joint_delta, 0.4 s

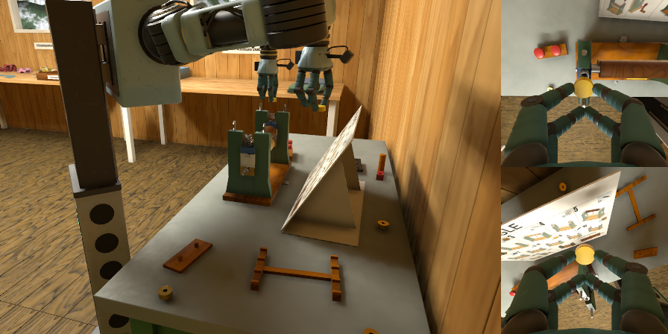R joints 111 73 -100 123 -80 95 28, 388 -277 321, 1 -1 -100, -93 -37 -1, 23, tips 18 -19 131, 19 20 131, -19 6 127, -19 -6 126. L joints 99 33 -100 90 -83 85 -80, 508 131 265, 0 0 -100, -71 -71 0, 23, tips 18 18 131, 19 -21 131, -19 -6 126, -19 6 126. Torso joints 765. Base. Camera -160 -956 481, 45 82 -36, 88 -48 1

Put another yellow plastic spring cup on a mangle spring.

R495323512615541421628485t500514496i500478492m500494497r500506497 L501501501501501501500485t500487495i500524491m500506497r500494497 T499 B500500500
